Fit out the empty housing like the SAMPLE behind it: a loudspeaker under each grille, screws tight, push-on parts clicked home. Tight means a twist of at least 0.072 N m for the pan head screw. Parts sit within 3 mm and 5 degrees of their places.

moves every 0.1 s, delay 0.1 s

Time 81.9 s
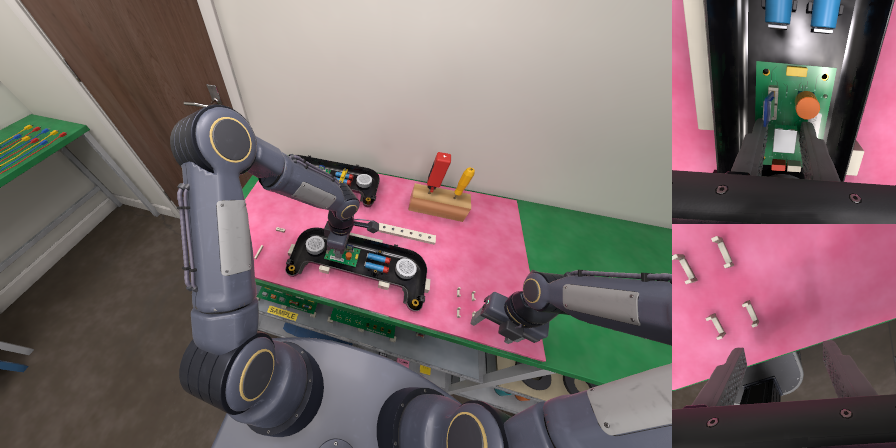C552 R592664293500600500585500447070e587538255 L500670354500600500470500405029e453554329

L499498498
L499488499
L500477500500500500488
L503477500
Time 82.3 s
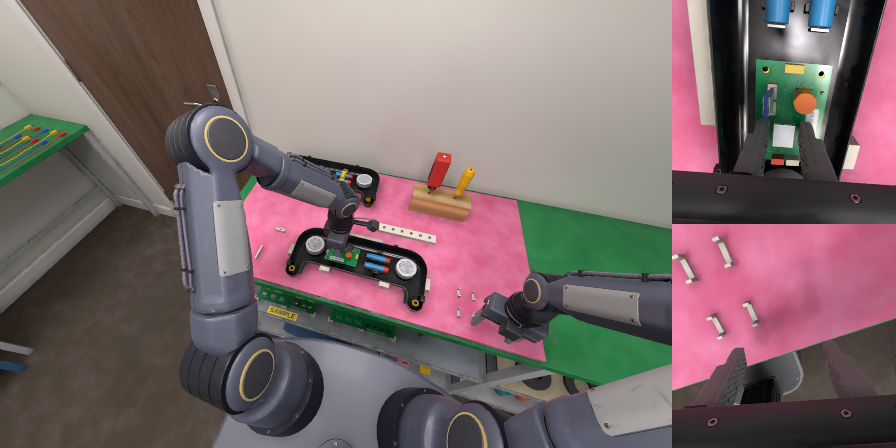C552 R592664293500600500585500447070e587538254 L500667354500600500470500405020e452553328

L508483501
L513490502
L516495503
L513501501
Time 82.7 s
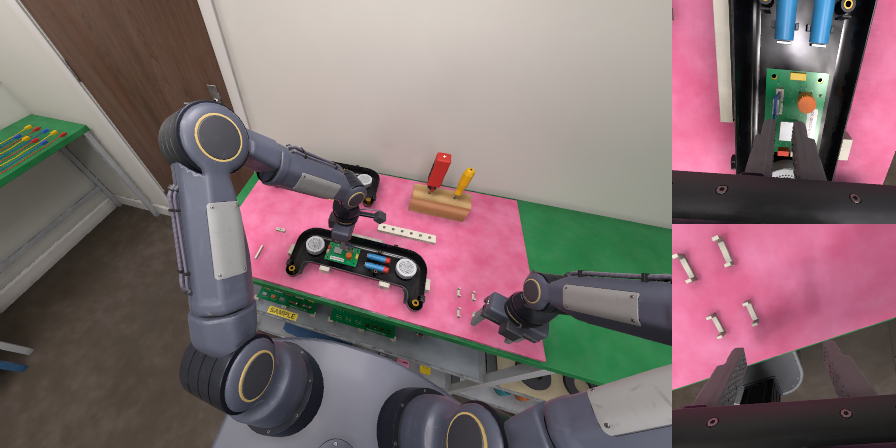C552 R592664293500600500585500447070e587538254 L504661355500600500470500405014e451551325

L508504500
L503503500
hold
hold
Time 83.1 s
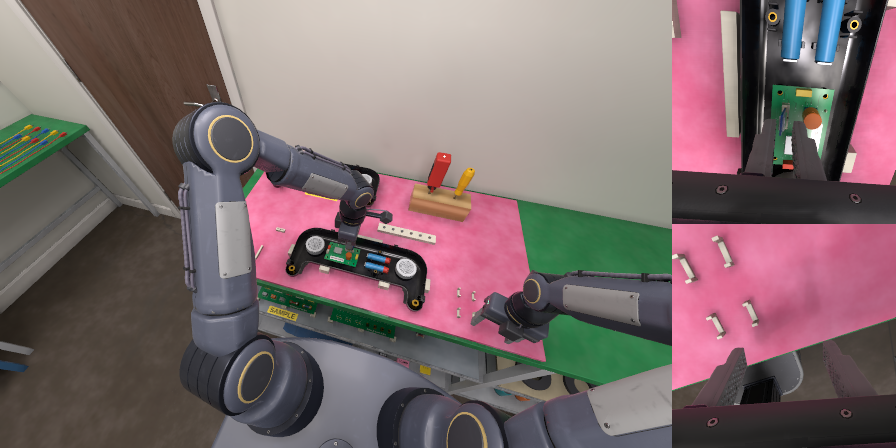C552 R592664293500600500585500447070e587538254 L507662355500600500470500405014e455552327

L500503499
L500507499
L499509499
L499508499
L499506499
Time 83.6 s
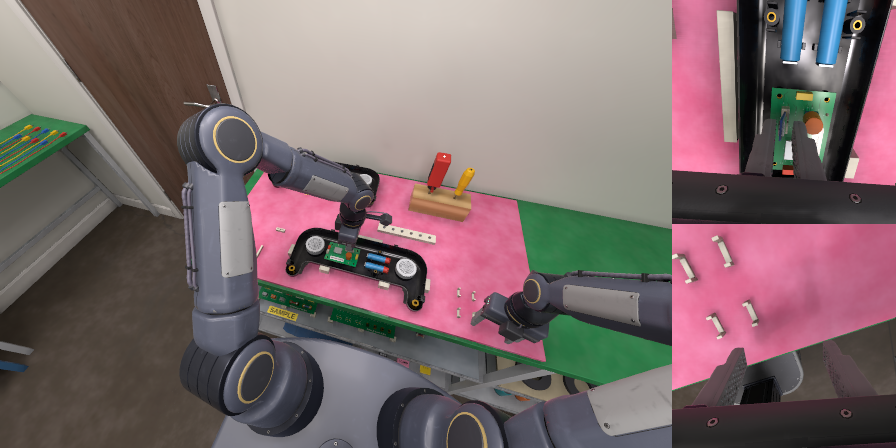C552 R592664293500600500585500447070e587538254 L507664355500600500470500405014e455554328

L500505499
hold
hold
L499499500500500500486
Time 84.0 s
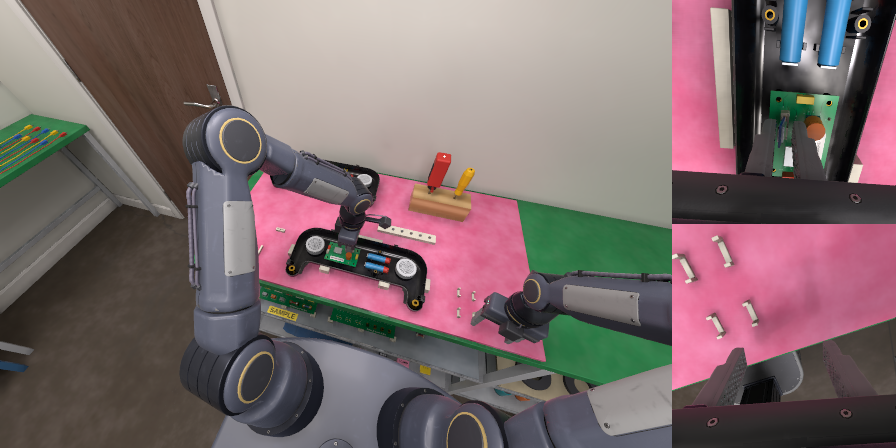C552 R592664293500600500585500447070e587538254 L507667355500600500470500405014e456555329

hold
hold
hold
hold
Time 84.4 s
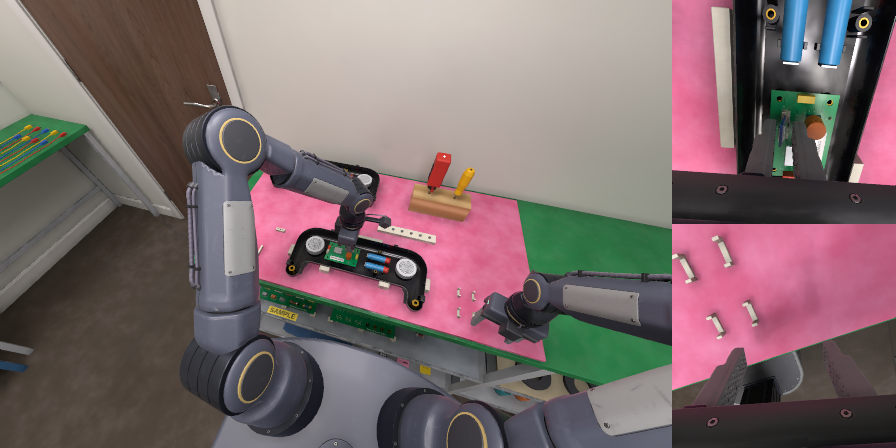C552 R592664293500600500585500447070e587538254 L507667355499600500470500405010e456555329

L500499499
hold
hold
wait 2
L499498499
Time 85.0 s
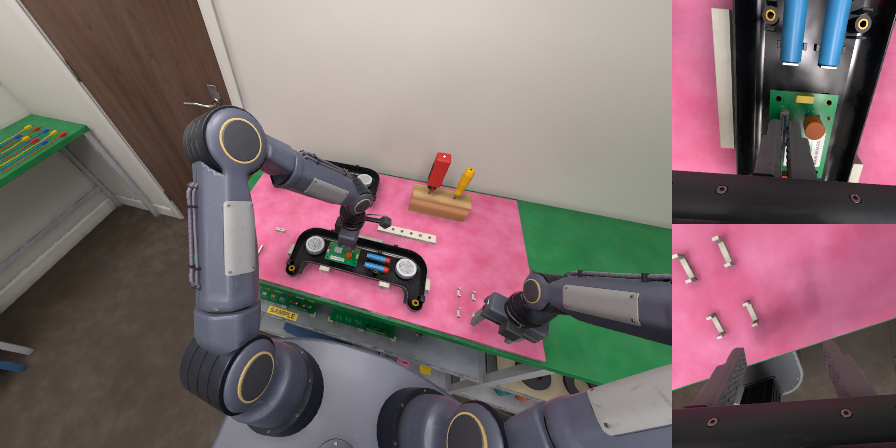C552 R592664293500600500585500447070e587538254 L508667355499600500470500405005e456555329

L499496499
hold
hold
L500499500
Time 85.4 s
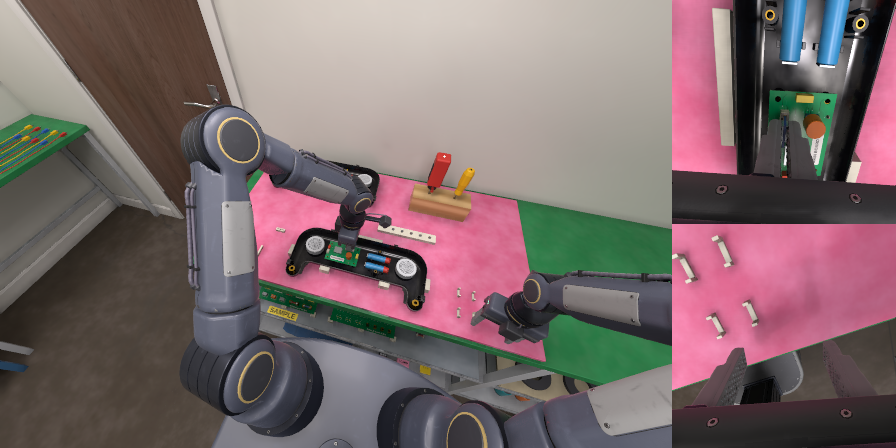C552 R592664293500600500585500447070e587538254 L507666355499600500470500405005e456554329

hold
hold
hold
L499501499
L500503500
